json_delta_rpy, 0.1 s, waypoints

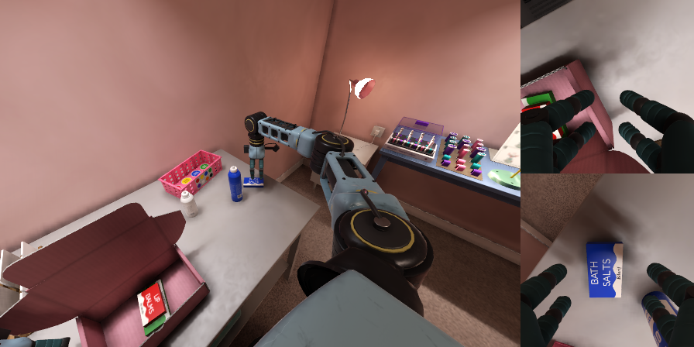R 529 -505 91, 0 0 -100, -66 75 0, 76, tips 19 -46 131, 19 46 131, -19 46 131, -19 -47 131. L 382 181 135, 0 1 -100, 42 91 1, 23, tips 19 20 131, 19 -20 131, -19 -20 131, -19 20 131. Base. Head -48 40. Camera 110 -64 580, 51 -57 -64, -74 -67 0

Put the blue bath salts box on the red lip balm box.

{"right": {"position": {"x": 3.1, "y": -3.0, "z": -65.5}, "rotation": {"roll": -0.1, "pitch": 0.0, "yaw": 0.0}, "grip": 0.69, "thumb": {"thumb_x": 0.0, "thumb_y": -0.5, "thumb_z": -0.2}, "index": {"index_x": 0.0, "index_y": 1.0, "index_z": -0.2}, "middle": {"middle_x": 0.0, "middle_y": 0.3, "middle_z": 0.0}, "ring": {"ring_x": 0.0, "ring_y": -1.2, "ring_z": 0.0}}, "left": {"position": {"x": 0.5, "y": 0.1, "z": -0.4}, "rotation": {"roll": -0.5, "pitch": 0.2, "yaw": 0.1}, "thumb": {"thumb_x": 0.0, "thumb_y": 0.2, "thumb_z": 0.1}, "index": {"index_x": 0.0, "index_y": -0.3, "index_z": 0.3}, "middle": {"middle_x": 0.0, "middle_y": -0.4, "middle_z": 0.1}, "ring": {"ring_x": 0.0, "ring_y": -0.3, "ring_z": 0.1}}, "base": {"forward": 0.0, "left": 0.4, "turn_left": 0.0}, "head": {"pan": 0.2, "tilt": 0.0}}
